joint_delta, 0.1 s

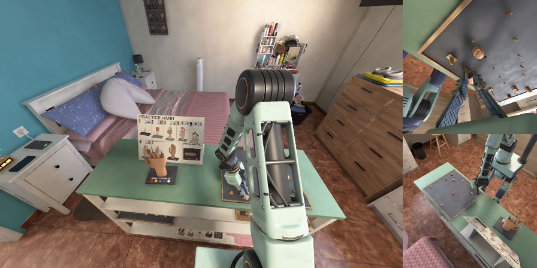R joints -8 41 3 123 -40 42 -19, 362 -54 853, -20 -45 -87, 91 -41 0, 15. Torso joints 397. Base. Camera 5 142 1543, 76 6 -65, 8 -100 0

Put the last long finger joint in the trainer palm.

R501497501501501502498485 B500500500
